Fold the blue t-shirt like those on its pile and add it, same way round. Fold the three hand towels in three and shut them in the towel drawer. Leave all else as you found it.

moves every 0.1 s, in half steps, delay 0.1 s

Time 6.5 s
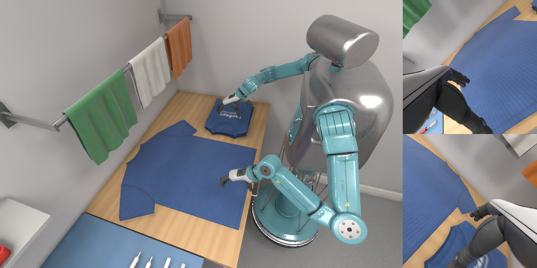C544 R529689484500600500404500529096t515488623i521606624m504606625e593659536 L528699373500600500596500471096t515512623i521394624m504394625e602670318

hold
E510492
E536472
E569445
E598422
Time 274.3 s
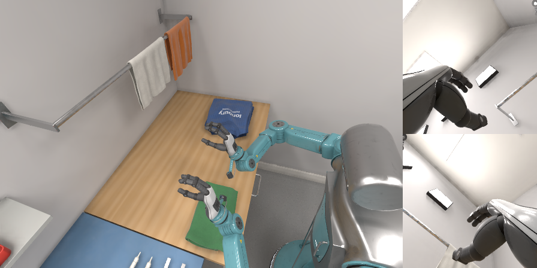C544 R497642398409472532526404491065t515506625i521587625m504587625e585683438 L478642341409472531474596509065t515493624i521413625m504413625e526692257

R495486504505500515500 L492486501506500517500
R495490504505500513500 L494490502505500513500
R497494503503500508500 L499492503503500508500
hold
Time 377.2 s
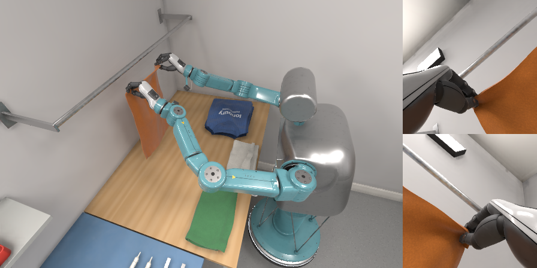C544 R441612493404517524483402504000t516536625i521549625m505548624e550662506 L422612436410517540516598493000t515459624i522450625m505453624e501653354

hold
hold
hold
hold
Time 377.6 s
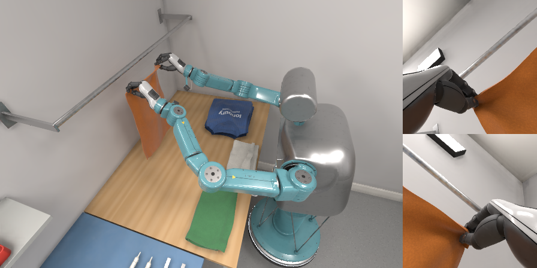C544 R441611493404517524483401504000t516536625i521549625m505548624e550662506 L422611436410517540516599493000t515459624i522450625m505453624e501653354

hold
hold
hold
hold
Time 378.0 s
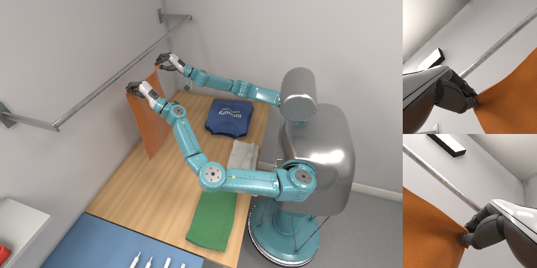C544 R441611492404517524483401504000t516536625i521549625m505548624e550662506 L422611436410517540516599493000t515459624i522450625m505453624e501653354

hold
hold
hold
hold
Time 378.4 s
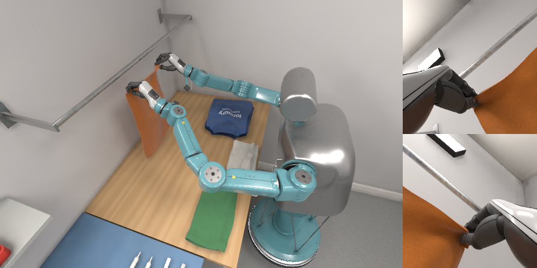C544 R441611493404517524483401504000t516536625i521549625m505548624e550662506 L422611436410517540516599493000t515459624i522450625m505453624e501653354

hold
hold
hold
hold
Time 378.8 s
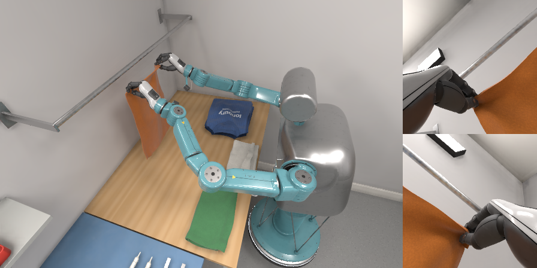C544 R441611493404517524483401504000t516536625i521549625m505548624e550662506 L422611436410517540516599493000t515459624i522450625m505453624e501653354

hold
hold
hold
hold
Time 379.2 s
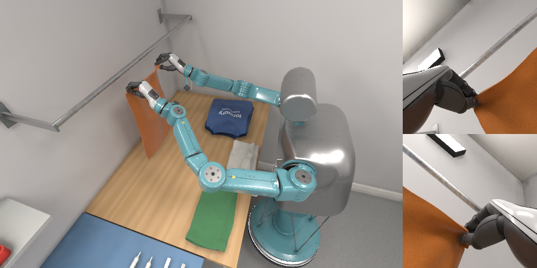C544 R441611493404517524483401504000t516536625i521549625m505548624e550662506 L422611436410517540516599493000t515459624i522450625m505453624e501653354

hold
hold
hold
hold
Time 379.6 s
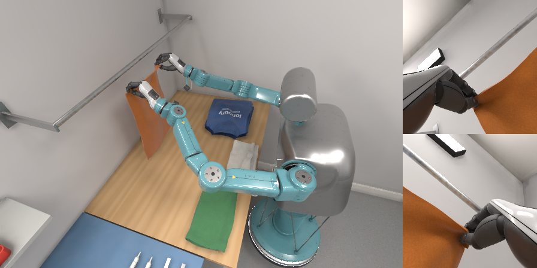C544 R441611493404517524483401504000t516536625i521549625m505548624e550662506 L422611436410517540516599493000t515459624i522450625m505453624e501653354

hold
hold
hold
hold
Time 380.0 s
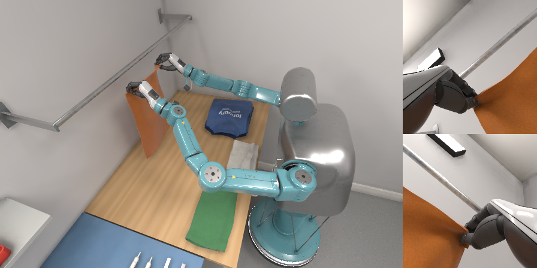C544 R441611493404517524483401504000t516536625i521549625m505548624e550662506 L422611436410517540516599493000t515459624i522450625m505453624e501653354

hold
hold
hold
hold
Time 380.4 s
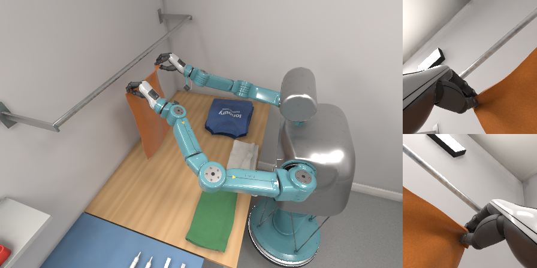C544 R441611493404517524483401504000t516536625i521549625m505548624e550662506 L422611436410517540516599493000t515459624i522450625m505453624e501653354

hold
R501504496499500496500 L500504494499500496500
R501510491497500492500 L499510490497500491500
R503514489498500488500 L500514487496500489500
R503516489498500488500 L503516489494500489500
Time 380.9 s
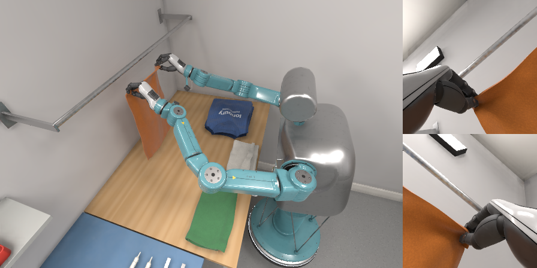C544 R441613492405520524481402505000t516536625i521549625m505548624e550662506 L422613435410521539519598492000t515459624i522450625m505453624e501652352

R503514491496500489500 L503516491494500489500
R505514490496500487500 L506514492494500487500
R508514493497500484500 L508512493495500485500e504482482
R511512494497500484500 L511510494495500485500e505480484
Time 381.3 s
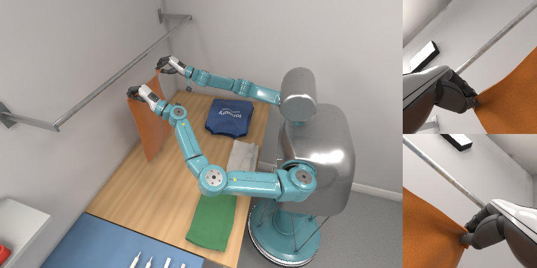C544 R442617489408531523470405508000t516536625i521549625m505548624e551660507 L423617432413531538528595487000t515459624i522450625m505453624e501649348

R513510496497500484500 L515512495493500485500e505482484
R517510494496500482500 L518512492492500484500e506480481
R521512493496500482500 L521512493492500484500e507478483
R525514492494500483500 L523512494492500484500
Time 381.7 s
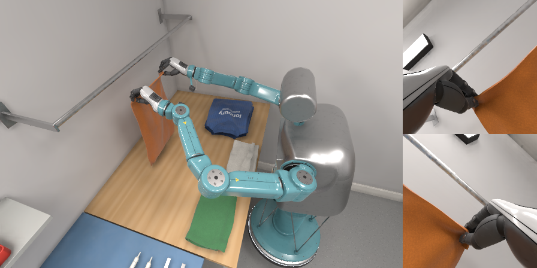C544 R446620488412543522459410510000t516536625i521549625m505548624e553657509 L426620431417543537539590483000t515459624i522450625m505453624e502645344

R525518494494500481500 L525516492492500484500
R527520491496500482500 L527520491492500484500
R528522491496500482500 L528522491492500484500
R532524489496500482500e513490515 L530524490492500484500
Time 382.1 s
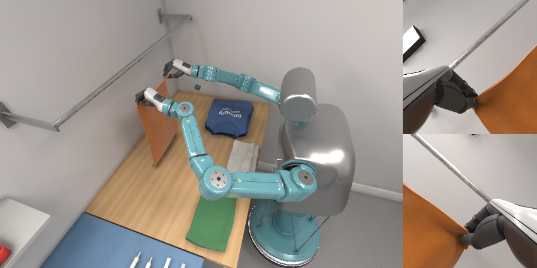C544 R452624486418554520447416513000t516536625i521549625m505548624e555656512 L432624429423554534549584478000t515458624i522451625m505453624e503643341

R534526489496500482500 L534528489492500484500
R536530488494500483500 L536530488492500484500
R534532489494500483500 L536532488492500484500
R534532489496500482500 L534532489492500484500
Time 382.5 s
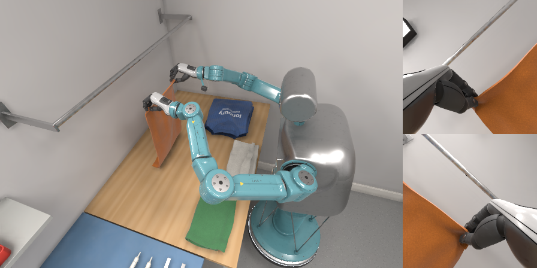C544 R459630483425563519439423515000t516536625i521549625m505548625e557655514 L439630427429563531558577474000t515458624i522451625m505453624e504642338

R536532488497502484500 L536530488495500485500
R536532488496502487500 L536532488496500487500e505496484
R534532489496500487500 L534534489494500487500e506494481
R534534489497500486500 L536534488494500489500
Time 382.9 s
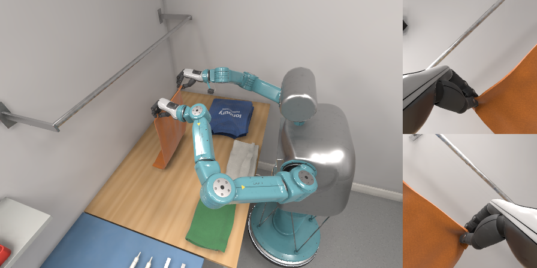C544 R466637481432572517431430518000t516536625i521549625m505548625e559656516 L447637424436572528566570471000t515458624i522451625m505453624e505642334

R534536489497500486500 L536536488494500487500
R535536486496500487500 L534536487494500487500
R535534486496500489500 L534536489494500487500
R536536488497500486500e509502510 L534536489496500487500
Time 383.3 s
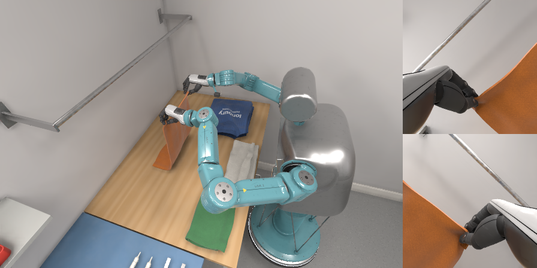C544 R474645478439578515424437519000t516536625i521549625m505548625e560659518 L455645421443578525571563468000t515458624i522451625m505453624e506643330

R534536489497500486500 L534536489496500487500
R536534488497500486500 L536536488494500487500
R536536488496500487500 L536536488494500489500
R534536489496500487500 L536534488494500489500
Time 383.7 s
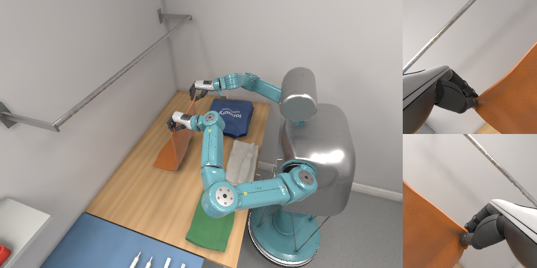C544 R483654475448584513418446521000t516536625i521549625m505549625e563661520 L464654418451584522577554466000t515458624i522451625m505453624e506645327

R534534489498500488500 L536534488494500487500
R534534489498500488500 L534534489496500487500e503500491
R534534487498500488500 L532534489496500489500e503500491
R534532487496500489500 L532534489494500489500
